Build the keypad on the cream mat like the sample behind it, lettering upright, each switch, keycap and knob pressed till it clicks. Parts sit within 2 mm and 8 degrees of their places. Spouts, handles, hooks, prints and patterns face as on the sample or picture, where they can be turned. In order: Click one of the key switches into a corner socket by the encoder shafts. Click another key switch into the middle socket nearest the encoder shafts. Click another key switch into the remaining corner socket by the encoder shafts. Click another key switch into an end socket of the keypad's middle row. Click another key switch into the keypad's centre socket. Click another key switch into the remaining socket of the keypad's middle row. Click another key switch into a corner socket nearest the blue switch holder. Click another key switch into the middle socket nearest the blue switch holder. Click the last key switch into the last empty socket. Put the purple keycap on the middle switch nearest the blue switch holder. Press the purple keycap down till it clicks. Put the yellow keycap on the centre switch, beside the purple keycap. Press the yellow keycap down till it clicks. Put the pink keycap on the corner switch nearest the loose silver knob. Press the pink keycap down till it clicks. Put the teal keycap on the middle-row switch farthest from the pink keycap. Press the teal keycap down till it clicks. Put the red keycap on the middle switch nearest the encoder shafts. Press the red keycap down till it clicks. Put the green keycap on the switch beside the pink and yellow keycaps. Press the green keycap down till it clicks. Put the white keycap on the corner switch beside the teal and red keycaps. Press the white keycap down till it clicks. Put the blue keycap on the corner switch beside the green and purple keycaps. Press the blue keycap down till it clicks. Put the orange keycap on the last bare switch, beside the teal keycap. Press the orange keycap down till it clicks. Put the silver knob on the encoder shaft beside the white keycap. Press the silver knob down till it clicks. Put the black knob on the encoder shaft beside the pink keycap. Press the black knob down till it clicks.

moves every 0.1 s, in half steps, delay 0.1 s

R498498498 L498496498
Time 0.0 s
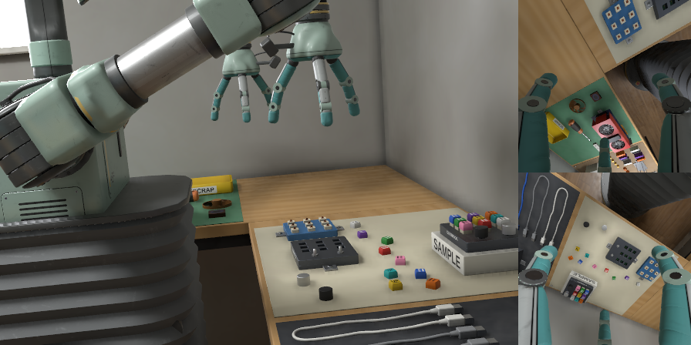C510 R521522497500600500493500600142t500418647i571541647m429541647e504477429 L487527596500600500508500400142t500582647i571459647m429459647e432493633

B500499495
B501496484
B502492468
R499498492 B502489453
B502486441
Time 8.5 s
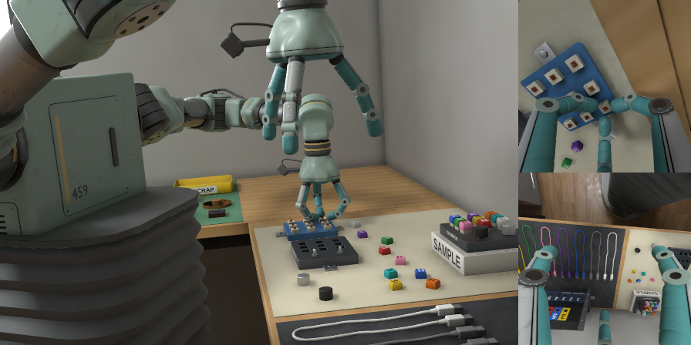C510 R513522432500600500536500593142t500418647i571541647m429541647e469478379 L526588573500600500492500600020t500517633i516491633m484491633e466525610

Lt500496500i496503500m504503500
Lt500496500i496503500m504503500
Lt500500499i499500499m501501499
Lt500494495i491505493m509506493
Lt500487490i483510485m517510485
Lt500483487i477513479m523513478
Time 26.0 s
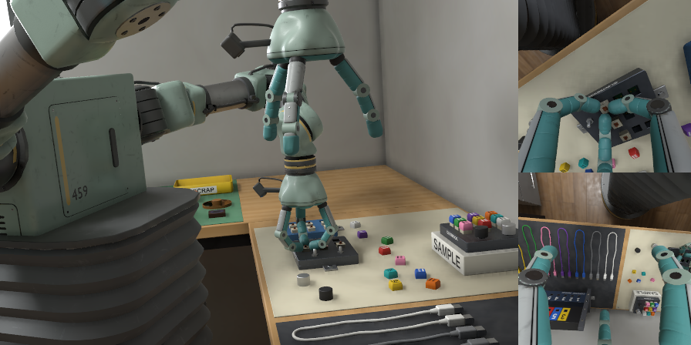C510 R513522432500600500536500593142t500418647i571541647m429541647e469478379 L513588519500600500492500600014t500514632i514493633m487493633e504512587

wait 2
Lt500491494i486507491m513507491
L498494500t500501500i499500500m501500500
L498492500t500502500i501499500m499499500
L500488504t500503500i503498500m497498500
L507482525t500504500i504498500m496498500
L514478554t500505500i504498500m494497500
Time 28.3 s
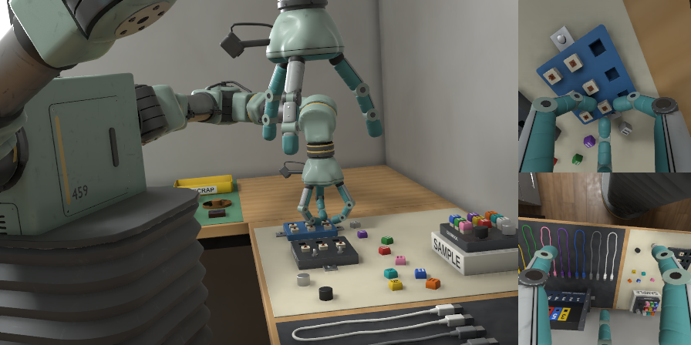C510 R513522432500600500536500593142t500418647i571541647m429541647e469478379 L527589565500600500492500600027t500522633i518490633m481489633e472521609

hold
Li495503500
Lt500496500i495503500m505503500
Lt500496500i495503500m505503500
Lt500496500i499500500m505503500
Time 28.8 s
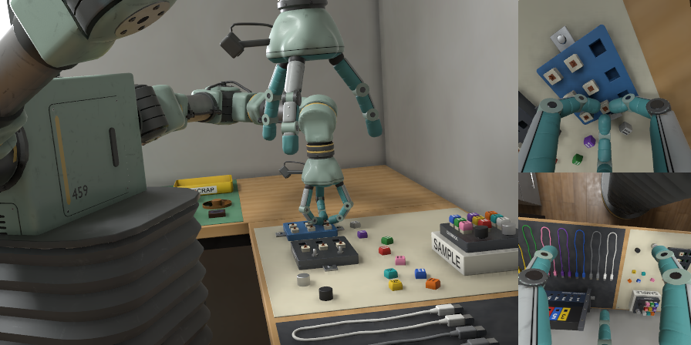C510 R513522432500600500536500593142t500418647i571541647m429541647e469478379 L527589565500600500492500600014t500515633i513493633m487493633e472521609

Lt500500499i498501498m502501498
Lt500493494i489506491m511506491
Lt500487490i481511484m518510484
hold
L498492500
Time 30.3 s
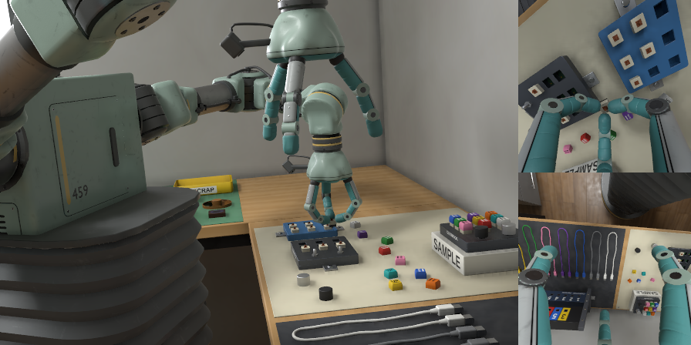C510 R514522432500600500536500593142t500418647i571541647m429541647e469478379 L529582540500600500492500600013t500514633i513493634m487493633e489513600

L502514418
L501512444i477513479m522513479
L500506470t500483486i476513478
Li476514478m523513478
L498498496i476514477
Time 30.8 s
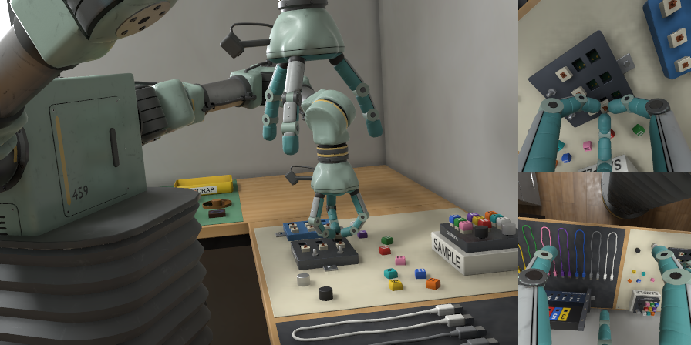C510 R513522432500600500536500593142t500418647i571541647m429541647e469478379 L530585527500600500492500600013t500514633i513493634m487493633e501510589

hold
hold
L498502498
L498506496
L498514496
L498518498
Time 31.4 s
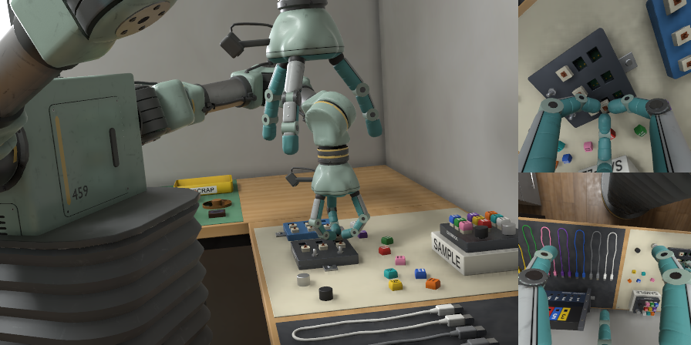C510 R513522432500600500536500593142t500418647i571541647m429541647e469478379 L530586526500600500492500600013t500514633i513493634m487493633e502511589

L498524500
L498528500
L498526498
L498524500
L498512500
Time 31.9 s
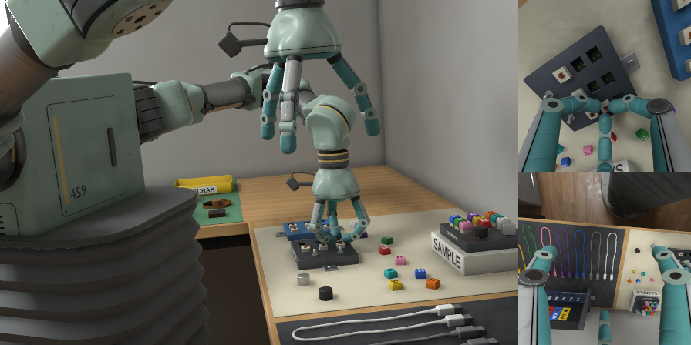C510 R513522432500600500536500593142t500418647i571541647m429541647e469478379 L530588526500600499492501600014t500515633i513494633m487494633e502512589

L498502500
L498500500
hold
hold
hold
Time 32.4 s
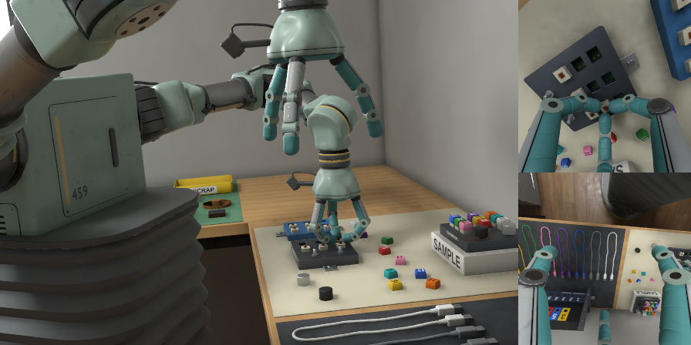C510 R513522432500600500536500593142t500418647i571541647m429541647e469478379 L530588526499600499492501600013t500515633i513493633m487494633e502512589

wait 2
L498498500t500490494i486507491m513507491
Lt500499500i499500500m501500500
L498494500t500502500i501499500m499499500
L498490502t500503500i503499500m497499500
L491484521t500505500i504498500m496498500
L483480544t500505500i505497500m494496500
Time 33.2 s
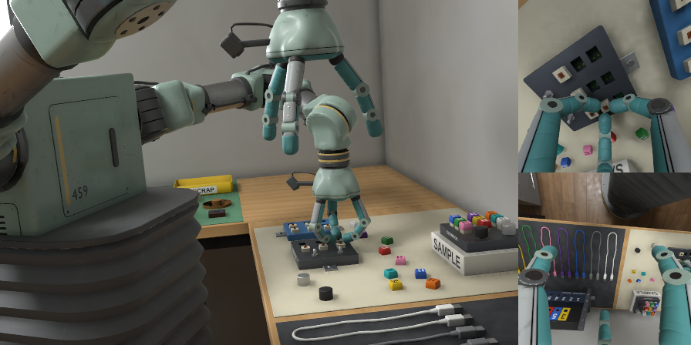C510 R513522432500600500536500593142t500418647i571541647m429541647e469478379 L530587526500600500492500600016t500517633i514493633m487493633e502511589

L473482573
L466486595i502498499m497498499
L463490606
L463494610
L463500610
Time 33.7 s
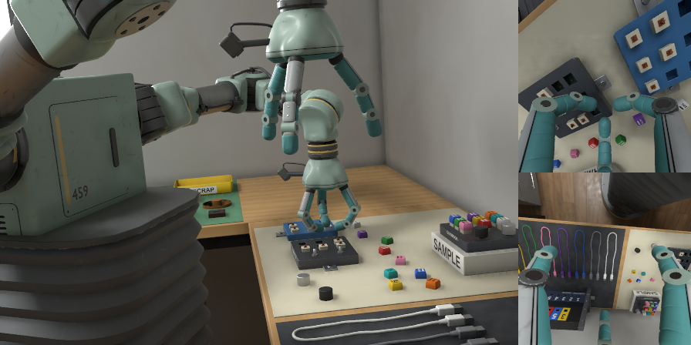C510 R513522432500600500536500593142t500418647i571541647m429541647e469478379 L526584541500600500492501600027t500521633i519490633m481490633e489514600

L465504607
L469510593
L473516575
L482518548
L489516525
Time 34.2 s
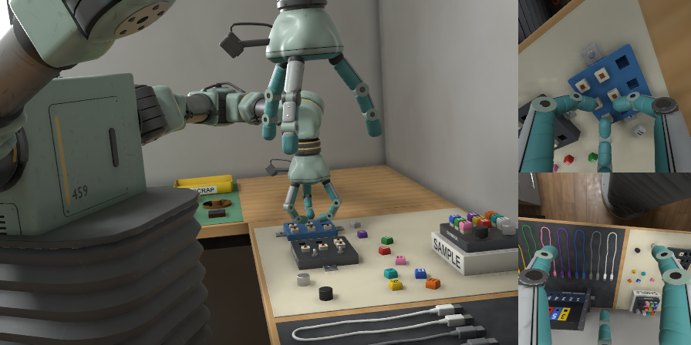C510 R513522432500600500536500593142t500418647i571541647m429541647e469478379 L519586561500600499493501600027t500521633i519490632m481490632e468522610

L497510508
hold
hold
hold
hold
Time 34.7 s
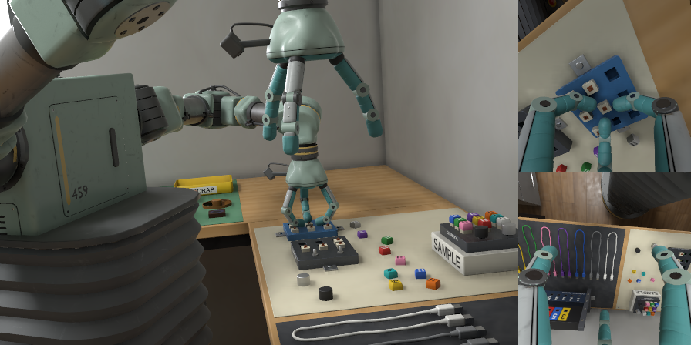C510 R513522432500600500536500593142t500418647i571541647m429541647e469478379 L518589564500600500492500600027t500521633i519490632m481490632e466523611

Lt500494500i496502500m504502500
hold
Lt500494500i496502500m504502500
Lt500496500i496502500m504502500
Lt500496500i496502500m504502500
Lt500496500i496502500m504502500
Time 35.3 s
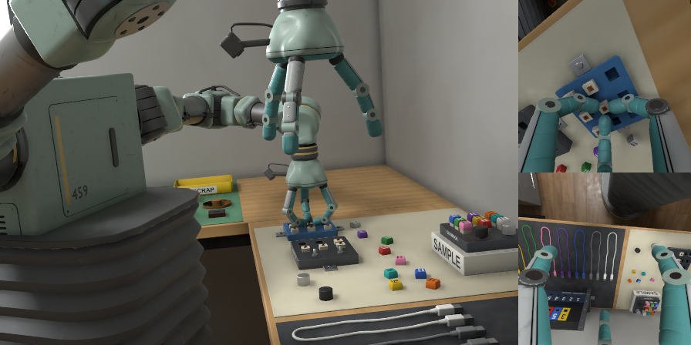C510 R513522432500600500536500593142t500418647i571541647m429541647e469478379 L518589564500600500492500600014t500514633i514492633m486492633e466523611

Lt500501500i500500499m502501500
Lt500494495i491505493m509505493
Lt500488490i483510486m516509486
Lm516509486
L496492500
L496480500
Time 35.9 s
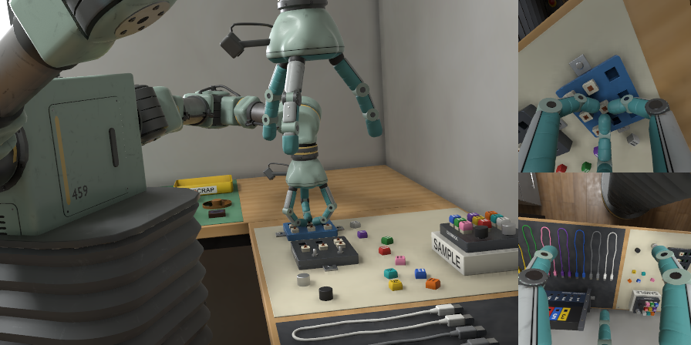C510 R513522432500600500536500593142t500418647i571541647m429541647e469478379 L518589564500600500492500600014t500513633i514492633m487493633e466523611

L497468488
L500458468
L503458438
L507468410
L507482390
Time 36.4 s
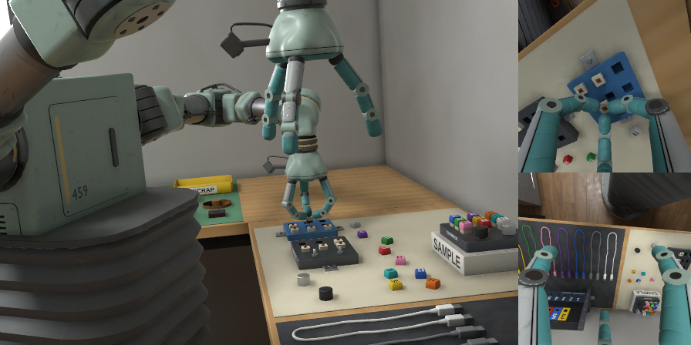C510 R513522432500600500536500593142t500418647i571541647m429541647e469478379 L519583559500600500492500600014t500513633i514492633m487493633e472520609

Re502500502 L506494380e611452445
L507502378
L506506382
L504512398t500486490i480511484m518510484
L502516418t500485488i479512481m520512481
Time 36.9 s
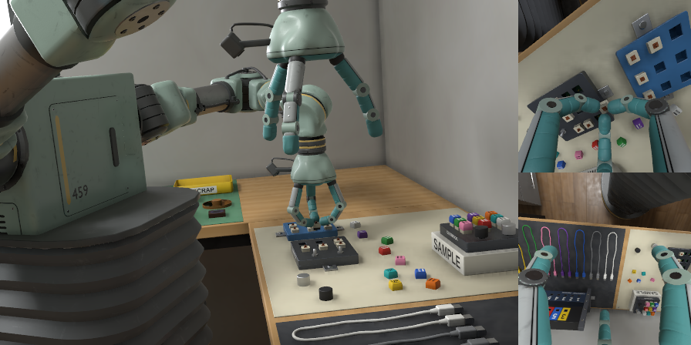C510 R513522432500600500536500593142t500418647i571541647m429541647e469477379 L521582537500600500493500600014t500513633i514492633m487493633e490513599

L501514444t500483487i477513479m522513479
Lt500486490i480511484m519510484
L498500486t500488491i482509486m517509486
hold
L498496498
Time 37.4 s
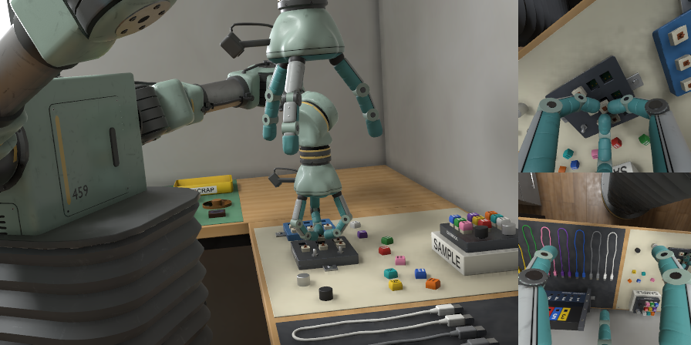C510 R513522432500600500536500593142t500418647i571541647m429541647e469477379 L521585526500600500492500600014t500513633i514492633m487493633e500511591

hold
hold
L498502500
L498508500
L500514500502498500500
L500518498
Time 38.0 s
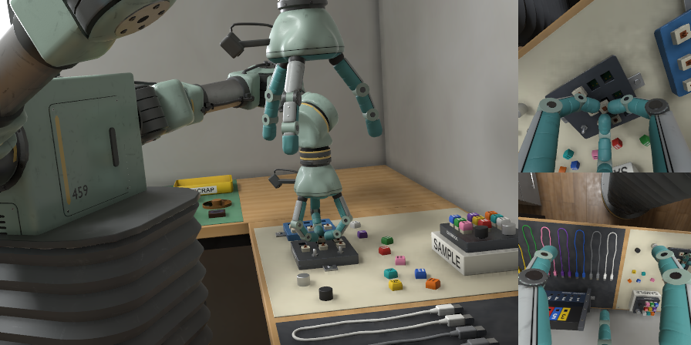C510 R513522432500600500536500593142t500418647i571541647m429541647e469477379 L521586526500600500492500600014t500513633i514492633m487493633e500511591

L498524498
L498528498t500487491i481510485m518510485
L498526500
L498524500500500500500t500485489i480511483m519510483
L498512500t500483488i478512481m521511481
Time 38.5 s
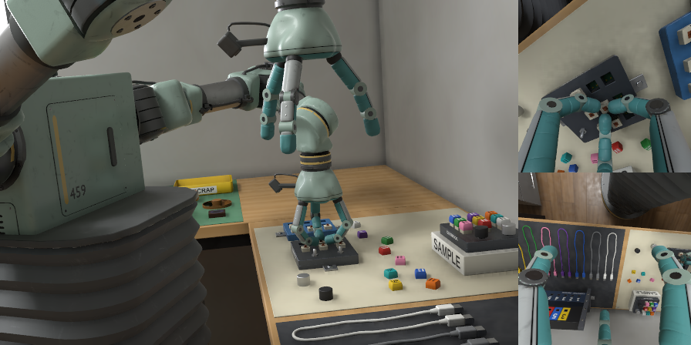C510 R513521432500600500536500593142t500418647i571541647m429541647e469477379 L521588526500600500491500600014t500514633i514493633m487493633e500512590

L498502500t500482487i477512480m522512480
L498500500
Li477512479
hold
hold
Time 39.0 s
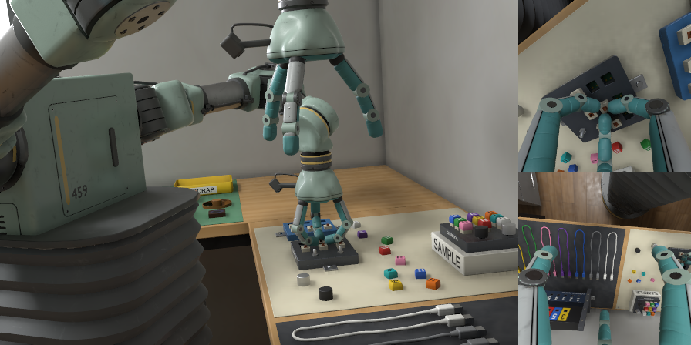C510 R513522432500600500536500593142t500418647i571541647m429541647e469477379 L521588526500600500491500600013t500514633i514493633m487493633e500512591

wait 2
L498498498t500491494i487507491m512507491
Lt500501500i499500500m501500500
L498494498t500502500i501499500m499499500
L498490502t500503500i503498500m497498500
L491484521t500504500i504497500m496497500
L482480546t500506500i505497500m494497500
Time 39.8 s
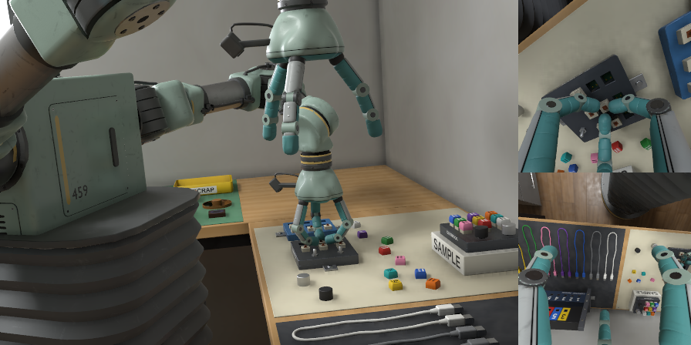C510 R514522432500600500536500593142t500418647i571541647m429541647e469477379 L522587526500600500492500600017t500516633i516492633m486492633e500512591

L473482575i503498500m496498500
L465486594i501499500
L461490604
L461494608
L463498608
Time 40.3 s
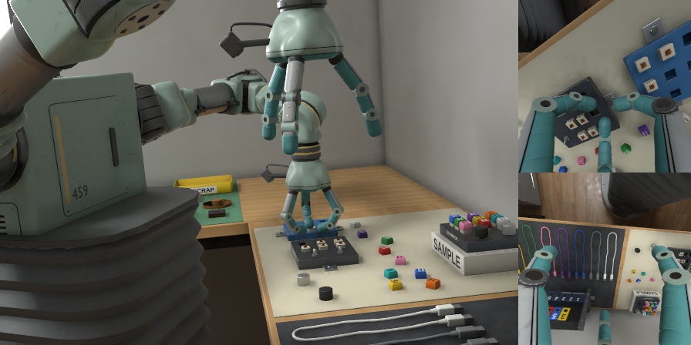C510 R513522433500600500536500593142t500418647i571541647m429541647e469477379 L517585540500600500492500600027t500521633i519489633m481490633e485516602

L463504606
L467510593e397546534
L471516575
L480518546
L489518523
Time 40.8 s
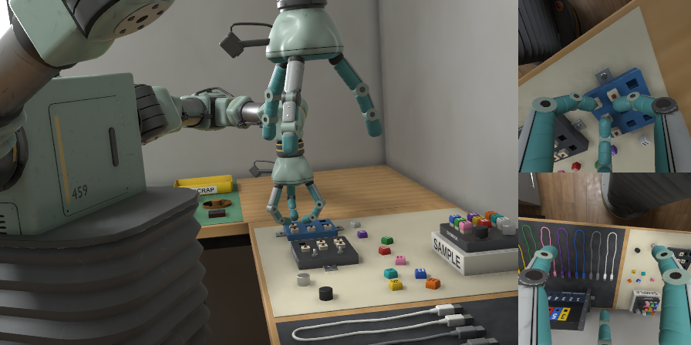C510 R513522432500600500536500593142t500418647i571541647m429541647e469477379 L510586562500600500492500600027t500521633i519489633m481490633e460526612

hold
hold
hold
hold
Lt500495500i496502500m504502500
Lt500494500i495503500m505502500
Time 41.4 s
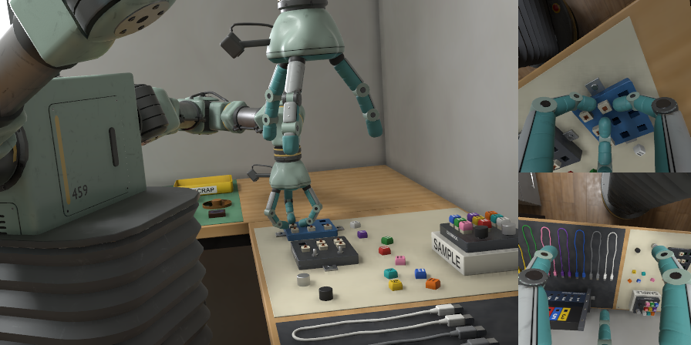C510 R513522432500600500536500593142t500418647i571541647m429541647e469477379 L509589564500600500492500600027t500521633i519489633m481490633e459526612

Lm505502500
Lt500496500i495503500m505503500
Lt500496500i495503500m505503500
Lt500496500i495503500m505503500
L498498500t500500499i498501498m502501498
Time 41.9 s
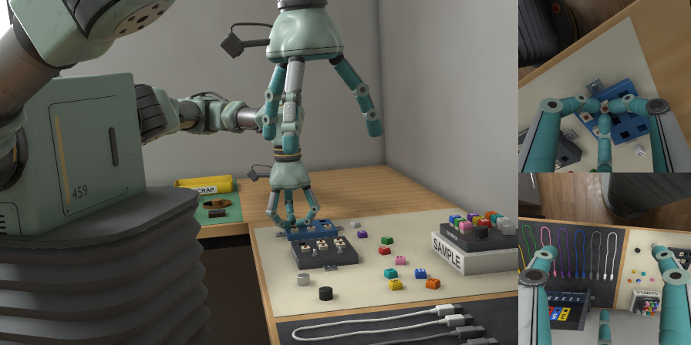C510 R513522432500600500536500593142t500418647i571541647m429541647e469477379 L509588564500600500492500600014t500514633i513493634m487493634e459526612

Lt500493494i489506491m510506491
Lt500487489i481510483m518510483
Lt500483486i476513477m524513477
L498496500t500483487
L498486500m524513478
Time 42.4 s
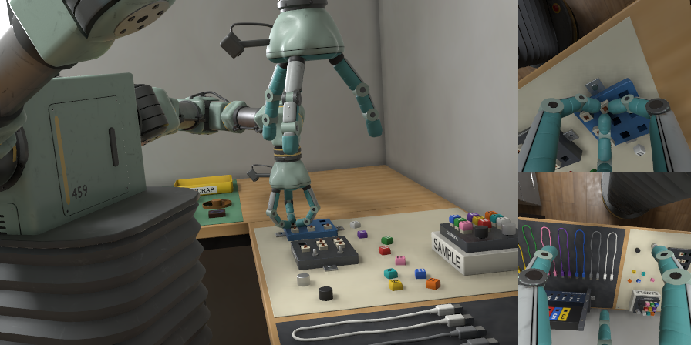C510 R513522432500600500536500593142t500418647i571541647m429541647e469477379 L509589564500600500492500600013t500514633i513493633m487493633e459526612

L498474496
L501462478
L502458454500502500500
L505464424
L506476400
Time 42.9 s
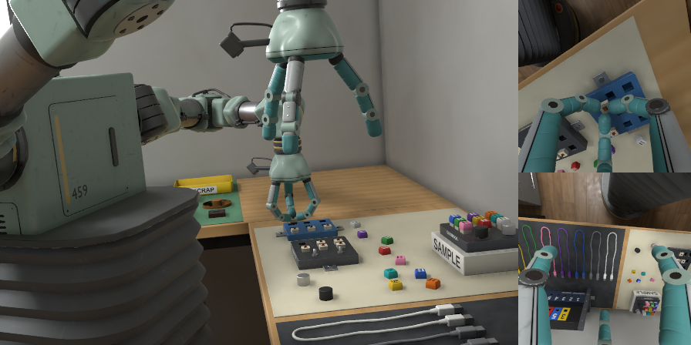C510 R513522433500600500536500593142t500418647i571541647m429541647e469477379 L510583560500600500492500600013t500514633i513493633m487493633e461525612

L508488384
L509498378
L508504380
L505510388e618454425
L503514406
